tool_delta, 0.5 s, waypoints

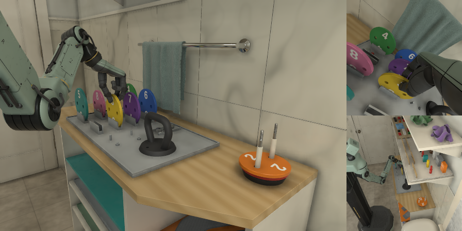R -241 210 937, 3 100 3, 78 -4 63, 3, tips 18 43 148, 26 66 150, 1 65 149, -13 49 74. Base. Camera 345, 0 29 96, 100 -1 0

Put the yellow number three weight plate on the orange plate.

R472516441504499489497t505537483i501479491m505484491r500502495 B500500500
